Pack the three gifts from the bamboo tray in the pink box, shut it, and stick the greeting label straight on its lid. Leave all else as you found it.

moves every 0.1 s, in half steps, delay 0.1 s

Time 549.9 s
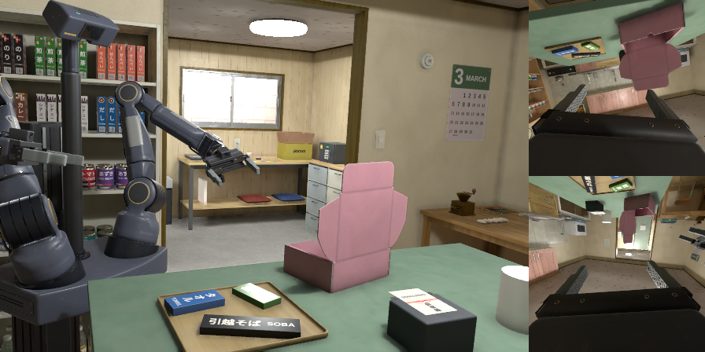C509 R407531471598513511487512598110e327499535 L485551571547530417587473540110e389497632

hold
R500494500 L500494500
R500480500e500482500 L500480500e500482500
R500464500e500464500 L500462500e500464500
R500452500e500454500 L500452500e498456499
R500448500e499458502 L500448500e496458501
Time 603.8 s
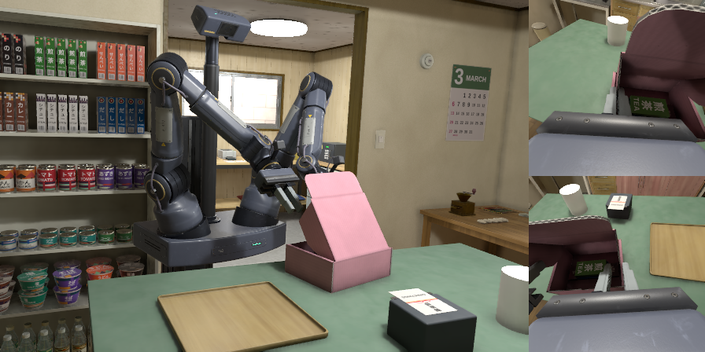C509 R523562534546566441421501439006e432479554 L568573551554549432422499437002e543482638

R526430558538500531500
R547436536539498529500
R562438516539498529500
R569444497537498528500
R567450490531498526500
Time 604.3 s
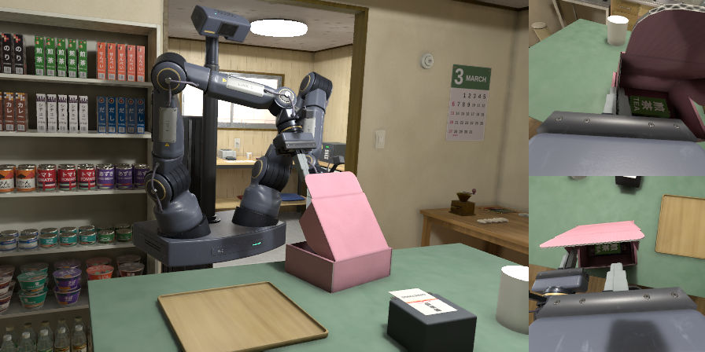C509 R534544544525591468421500439000e445483550 L568573551554549432422499437002e543482638

R555462488523500519500
R537474492515500512500
R517486495507500505500
hold
R497498501500500500500
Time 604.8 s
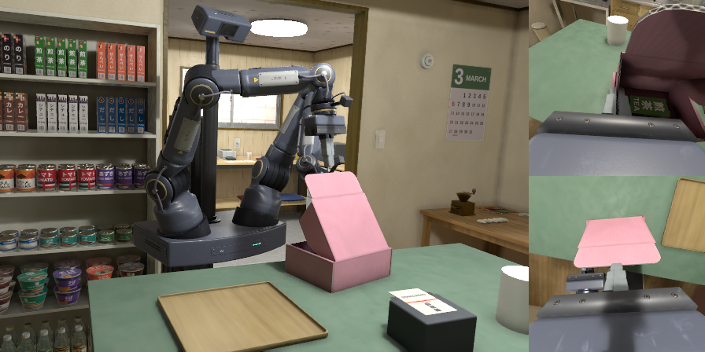C509 R545537542513598484422500438000e459489547 L568573551554549432422499437002e543482638

hold
hold
R503512497500502500500
R508522496498504499500
R504528501
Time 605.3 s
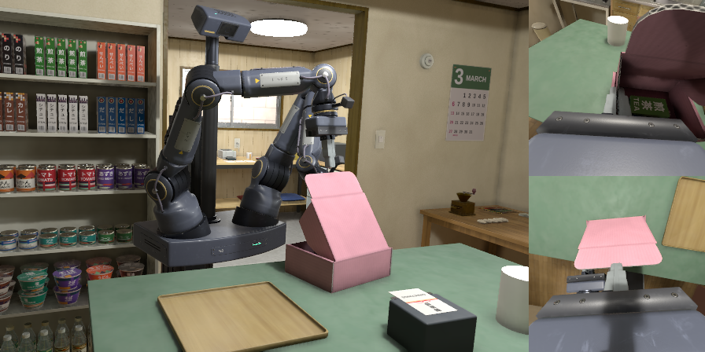C509 R546539541513598483421500439000e460489547 L568573551554549432422499437002e543482638

R497528508497500497500e496502492
R492526512495500496500
R489530513495500496500
R489532513495500496500
R490536511495500496500
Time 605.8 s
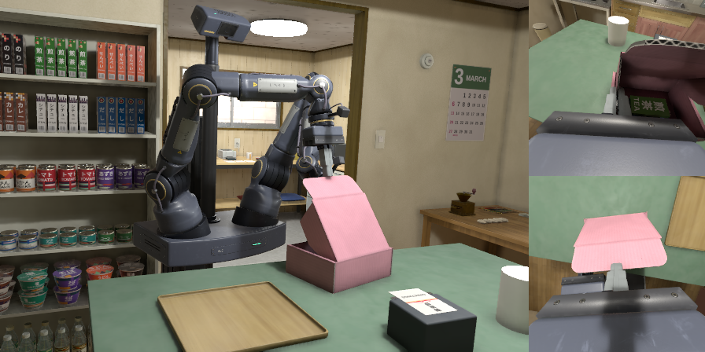C509 R544546545516597480421500439000e457488547 L569574551555549432423499437002e543482637

R493536508495502496500
R495536507495500496500
R497536503494500494500
R499536502494500494500
R501532498493500495500
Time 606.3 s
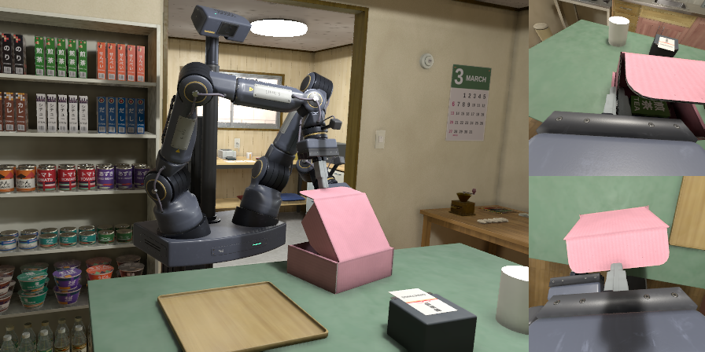C509 R542554547519595475421500439000e455487547 L569574551555549433423499436002e543482637

R501528498495500496500
R501518498
R500508500499500497500
R500502500
hold
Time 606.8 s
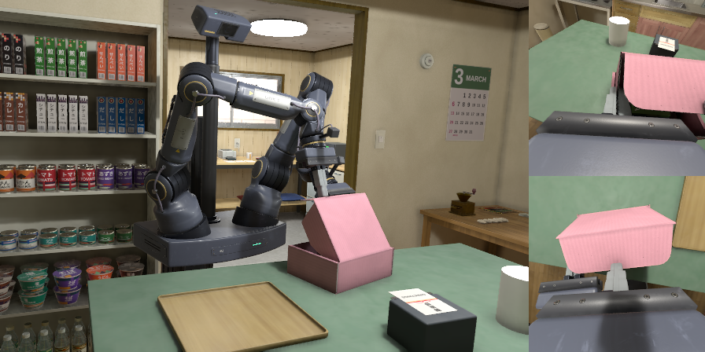C509 R543558546521594473421500439000e455487548 L569574551555549433423499436002e543482637

L493496502498502499516
hold
hold
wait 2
R500500500
L497498503
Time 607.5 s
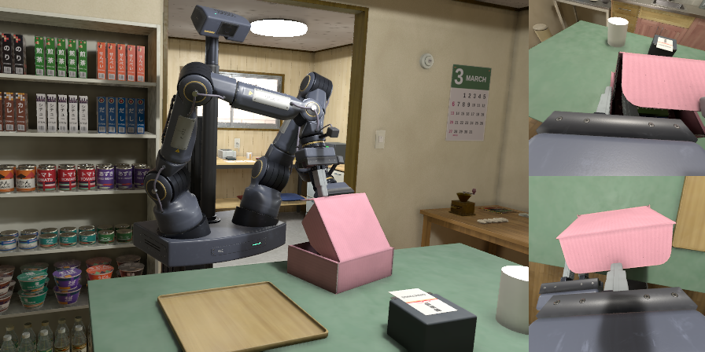C509 R543558546521594473421500439000e455487548 L568573551555548432423499437018e543482638

L486488516
L478478532504500501500
L490474552514500509500
L507476564524500517500
L519482554525500520500
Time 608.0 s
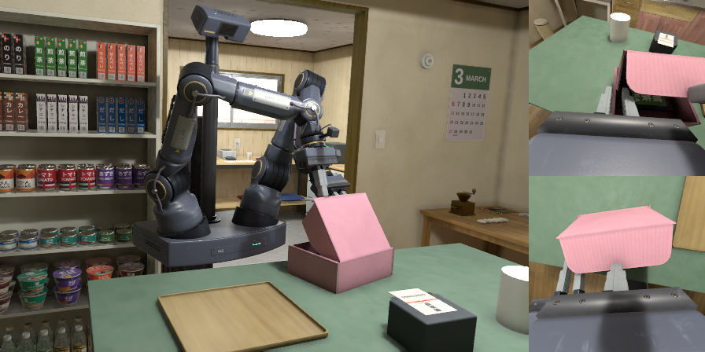C509 R543558546521594473421500439000e455487548 L566569559553555435423500436018e539480647

L525492532521500518500
L529500521519502517500
L531498522520502516500
L531498522520502516500
L533500516521504518540
